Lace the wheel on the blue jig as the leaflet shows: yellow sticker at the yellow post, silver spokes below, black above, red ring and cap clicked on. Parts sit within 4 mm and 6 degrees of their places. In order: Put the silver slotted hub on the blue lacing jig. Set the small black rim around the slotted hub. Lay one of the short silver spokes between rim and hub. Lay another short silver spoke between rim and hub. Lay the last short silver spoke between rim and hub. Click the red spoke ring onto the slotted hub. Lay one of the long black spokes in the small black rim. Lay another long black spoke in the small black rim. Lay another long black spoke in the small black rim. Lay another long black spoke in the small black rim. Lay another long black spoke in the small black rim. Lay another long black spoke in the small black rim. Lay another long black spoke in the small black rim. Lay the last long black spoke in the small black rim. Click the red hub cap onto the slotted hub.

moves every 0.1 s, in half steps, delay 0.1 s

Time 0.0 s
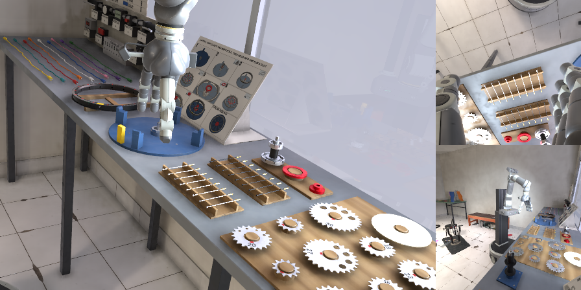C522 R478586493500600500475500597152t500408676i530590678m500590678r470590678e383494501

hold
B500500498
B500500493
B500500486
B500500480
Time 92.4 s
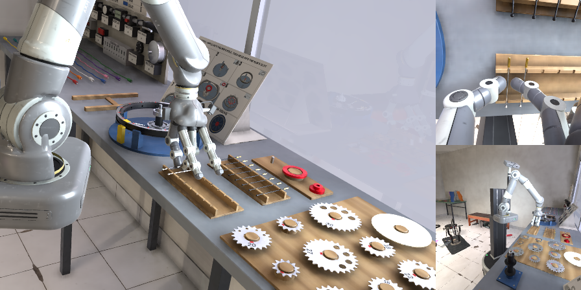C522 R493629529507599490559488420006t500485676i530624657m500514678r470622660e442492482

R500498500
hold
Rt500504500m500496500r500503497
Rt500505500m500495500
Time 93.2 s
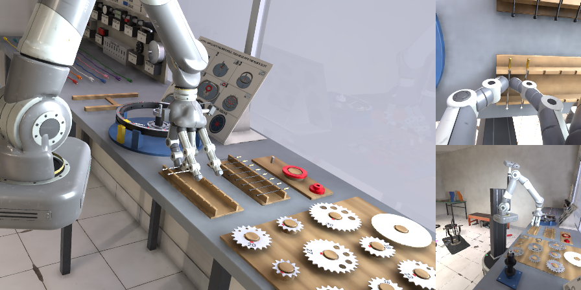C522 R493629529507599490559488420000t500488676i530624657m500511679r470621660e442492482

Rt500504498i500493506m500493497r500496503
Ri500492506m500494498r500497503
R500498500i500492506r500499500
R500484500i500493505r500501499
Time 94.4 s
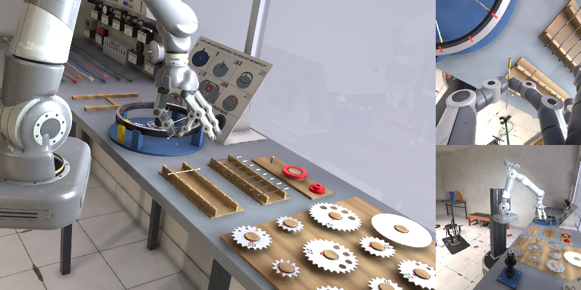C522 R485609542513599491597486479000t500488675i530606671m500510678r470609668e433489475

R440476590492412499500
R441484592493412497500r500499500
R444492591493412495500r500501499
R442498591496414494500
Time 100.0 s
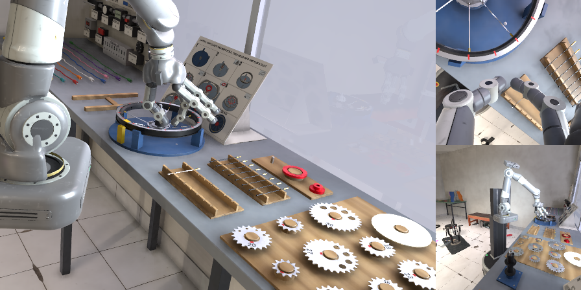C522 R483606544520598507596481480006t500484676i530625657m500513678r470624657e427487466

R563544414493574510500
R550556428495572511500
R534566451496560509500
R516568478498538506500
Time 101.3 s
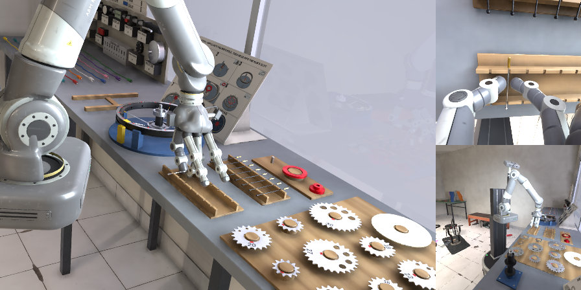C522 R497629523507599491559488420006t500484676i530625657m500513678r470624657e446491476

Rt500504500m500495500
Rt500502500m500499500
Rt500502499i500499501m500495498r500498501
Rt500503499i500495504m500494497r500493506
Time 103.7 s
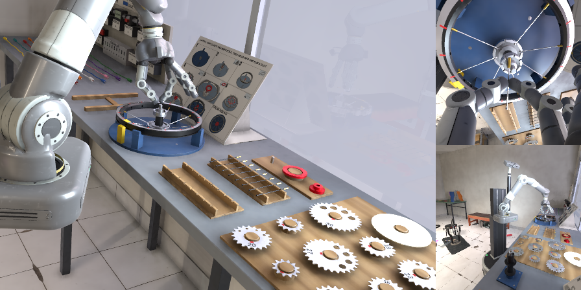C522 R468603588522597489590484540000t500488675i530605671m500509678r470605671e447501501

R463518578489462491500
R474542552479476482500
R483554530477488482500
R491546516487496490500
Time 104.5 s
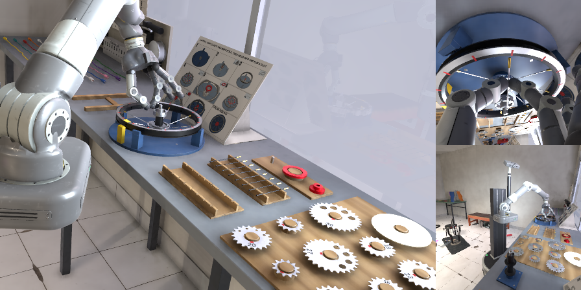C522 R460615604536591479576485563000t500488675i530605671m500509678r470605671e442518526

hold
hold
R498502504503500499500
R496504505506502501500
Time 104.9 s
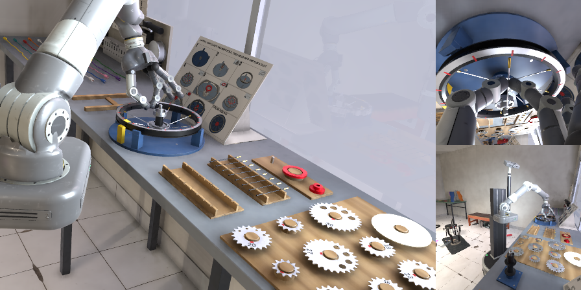C522 R460615604536591479576484563000t500488675i530605671m500509678r470605671e442518525

R496506505507502505500
R496506505509500508500
R498508504516500509500
R497508501522498509500
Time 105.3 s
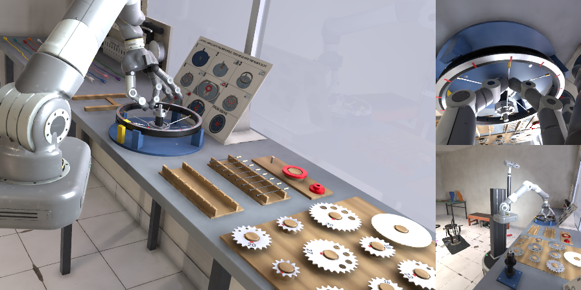C522 R459616605533593485577483562000t500488675i530605671m500509678r470605671e443517524

R502508496528498512500
R503510493532498511500
R503510493536498513500e529460436
R501510494536500513500e527464437
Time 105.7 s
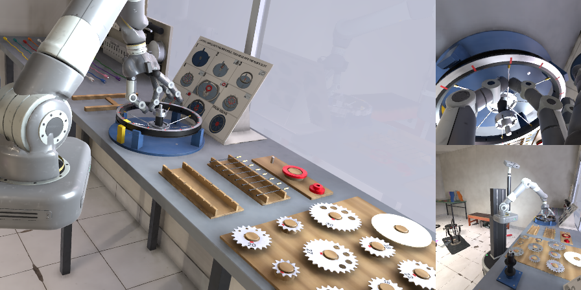C522 R459619605526596506577476559000t500488675i530605671m500509678r470605671e448510514

R503510493534500512500
R501510494533500510500
R500510496530502511500
R499508497524500510500
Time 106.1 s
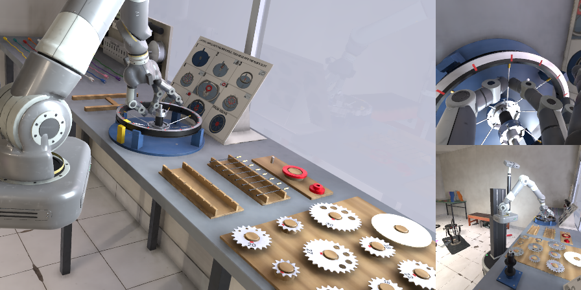C522 R459621605518594530580468551000t500488675i530605671m500509678r470605671e451503502

R503506497518500508500
R501504498512500507500
R498502499507500505500
hold
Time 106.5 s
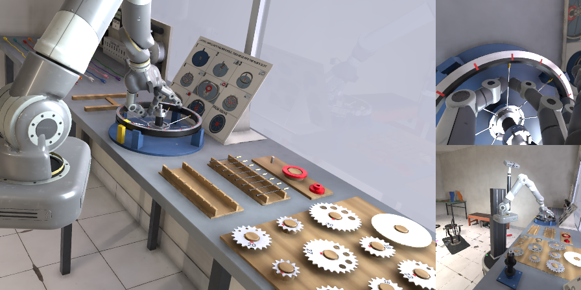C522 R459622605513590541582467547000t500488675i530605671m500509678r470605671e452501497

R501500498
hold
hold
hold
Rt500502500m500497499
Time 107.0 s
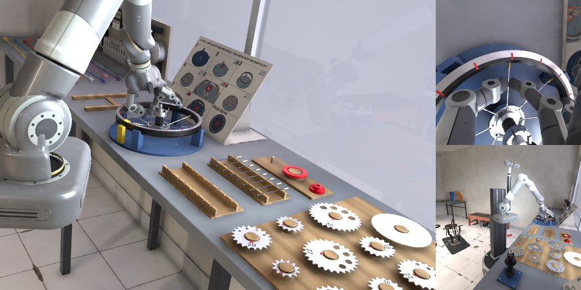C522 R459622604513590541582467547000t500488675i530605671m500509678r470605671e452500497

Rt500501500m500499500
Rt500498500m500502500
Rt500497500m500503500
hold
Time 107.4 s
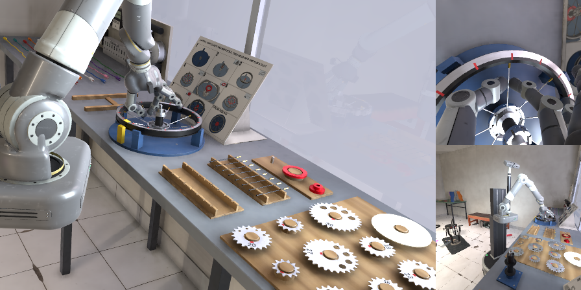C522 R459622604513590541582467547001t500487676i530605671m500511678r470605671e452500497

hold
Ri500509494m500501500r500509494
Ri500513491m500501500r500513491
R500494500i500513491r500515490
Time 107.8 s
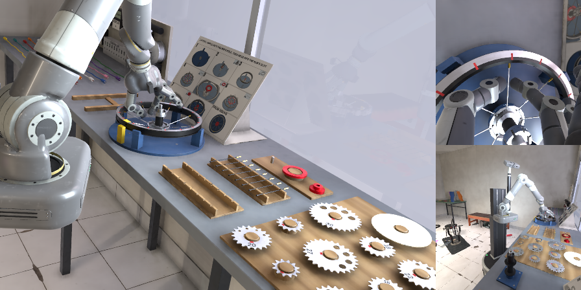C522 R459622604513590541582467547004t500485676i530610668m500513678r470609668e452500497

R500480500497500501500i500509493r500511492
R502462501490498502500i500507495r500506495
R503446503476496505500i500505496r500502498
R506438501466494509500i500503497r500504496e509514519
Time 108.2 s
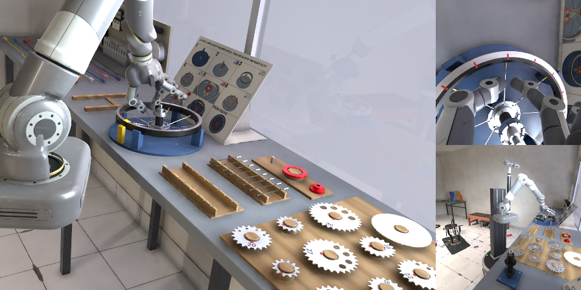C522 R459616604511592536582470549005t500485676i530623659m500513678r470621661e453500495

R512440492460494511500r500503497e498516530
R516446483458494513500r500505496e495520542
R518460477465496511500e494518539
R518480479475498507500i500501500e499516528
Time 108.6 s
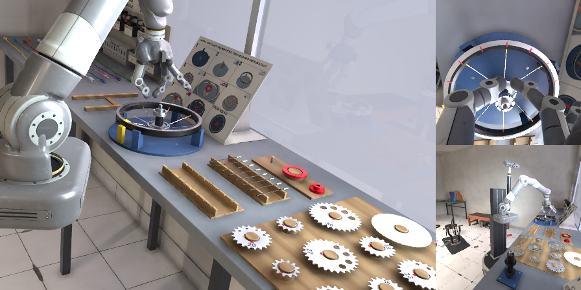C522 R462604602502600509581493558005t500485676i530624657m500513678r470621660e454503501

R511492483486500503500
R505498493493500501500
hold
hold
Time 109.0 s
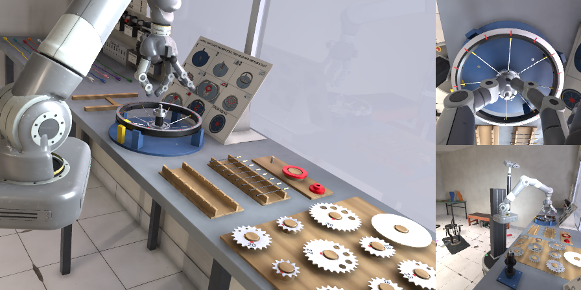C522 R464602599500600500581500559005t500485676i530625657m500513678r470623659e454505504

hold
Rt500492503i500496503m500508503r500499501
Rt500472508i500487510m500530507r500489508
Rt500447506i500477515m500552505r500477515
Rt500436499i500472516m500557499r500477514
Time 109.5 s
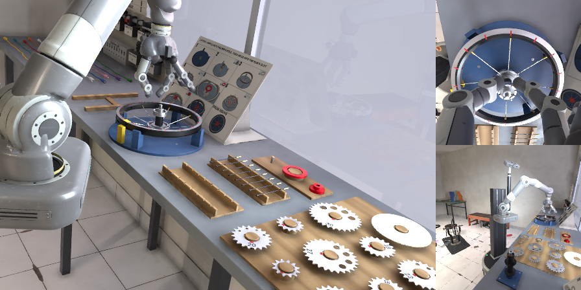C522 R464602599500600500581500559023t500477679i530620661m500523682r470620661e454505504

Rt500446493i500478512m500537497r500479511
Rt500468492m500529493r500487506
Rt500485494m500517495
Rt500493497
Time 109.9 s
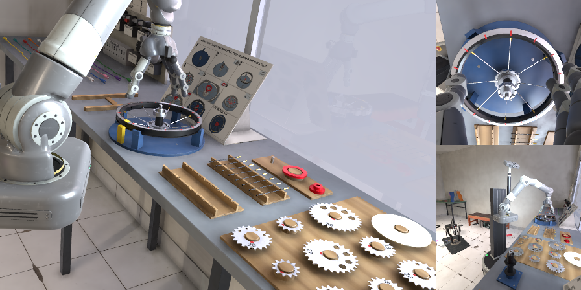C522 R464602599500600500581500559142t500414679i530592677m500579682r470593677e454505504

R501500498t500499498i500497500m500501498r500496500
R515500491t500509499i500489500m500490499r500488500
R534500482t500511500i500489500m500489500r500488500
R563500470t500511500i500489500m500489500r500488500
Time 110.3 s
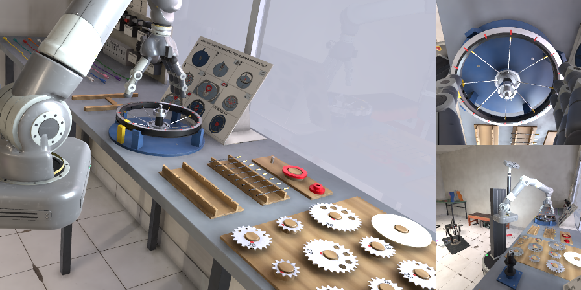C522 R465602598500600500581500559150t500412676i530586679m500585678r470585678e454505504

R584500460501500498500t500509500i500489500m500489500r500488500
R599500451t500507500i500489500m500489500r500488500
R605500447t500506500i500489500m500489500r500488500
R610500447t500506500i500489500m500489500r500488500
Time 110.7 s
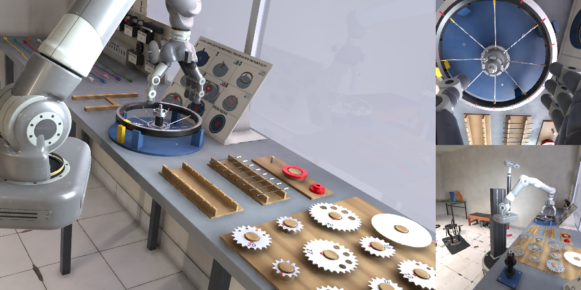C522 R482602590501600501581499559122t500424676i530571679m500570678r470569678e458504498

R610502447t500507500i500489500m500489500r500489500
R610502447501500498500t500508499i500490500m500495500r500495500
R610504447t500509499i500496500m500495500r500496500
R610508447t500510500i500497500
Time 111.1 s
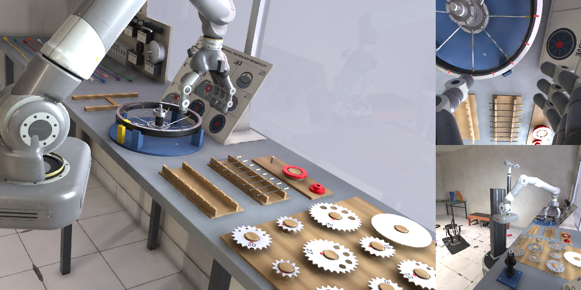C522 R506603578501600501581499559103t500432677i530558678m500558678r470557678e465504492

R607512448t500501500i500500499m500499500r500499500
R608518446t500505500i500494499m500496500r500495500
R607520448501500498500i500499500m500499500r500499500
R607522448t500502500
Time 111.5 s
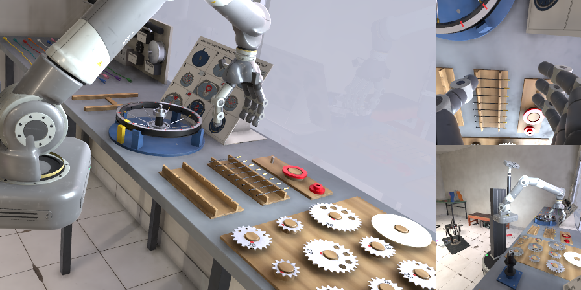C522 R530605566501600501581499559095t500438676i530555678m500556678r470555678e474508488

R607522448t500509500i500497500m500496500r500497500
R604522449t500502500i500501500m500500499r500501500e550540484
R599524451502500496500t500503500i500499500m500499500r500499500e549540486
R591530454t500499500i500502500m500502500r500502500e543542490
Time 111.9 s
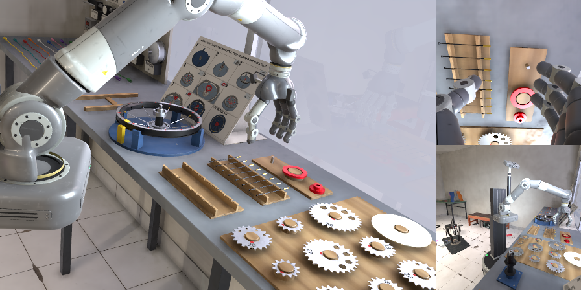C522 R554610554501600501581498559085t500444676i530553678m500553678r470552678e485517486

R579534462e541544496
R563532470e534538497
R542524479
R520512489
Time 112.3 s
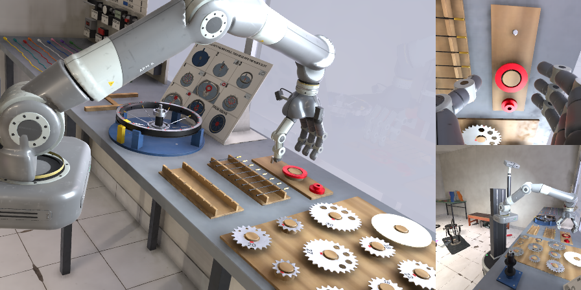C522 R572617546502600502581497559087t500444676i530554678m500554678r470554678e494526485

R505504498
hold
hold
R500520500
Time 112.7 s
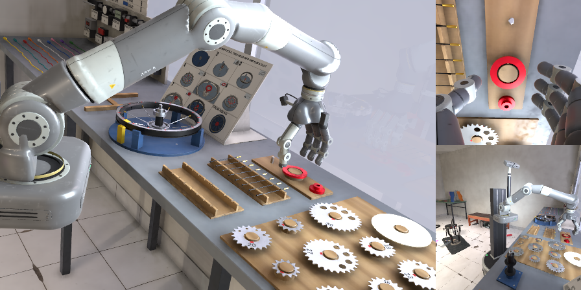C522 R574619544503600502581497559087t500443676i530554678m500554678r470554678e496528484

R499540502
R500544500500502500500
R500534500
R500518500
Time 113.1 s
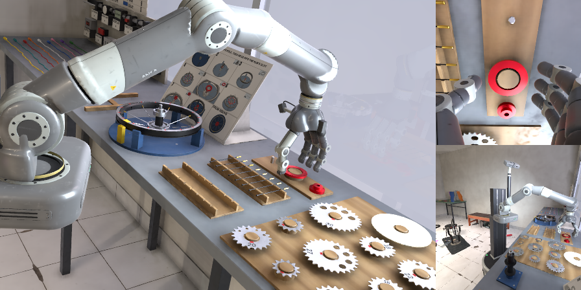C522 R574626544503600502581497559087t500443676i530554678m500554678r470554678e497530485

hold
hold
hold
Rt500508500i500491500m500492500r500492500
Rt500511500i500488500m500488500r500488500
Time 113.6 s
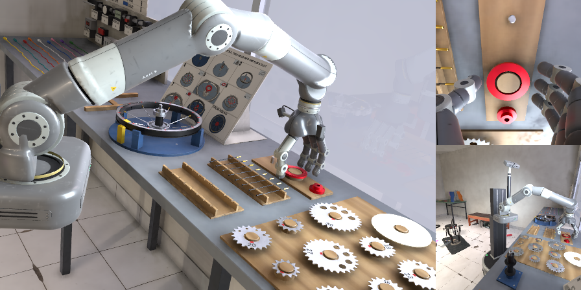C522 R574628544503600502581497559087t500444676i530554678m500554678r470554678e498531485

Rt500511500i500488500m500488500r500488500
Rt500501500i500499500m500499500r500499500
Rt500506499i500498500m500497500r500498500
Rt500514497i500494499m500493499r500494499
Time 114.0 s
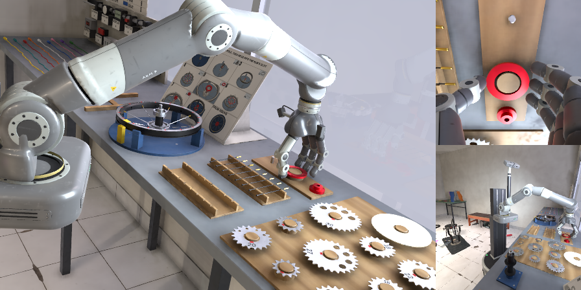C522 R574628544503600502581497559071t500451676i530544678m500545678r470544678e498531485

Rt500522495i500489498m500488498r500489498
Rt500519496m500487498
Rt500519496i500491499m500480497r500491499
Rt500516498m500481498
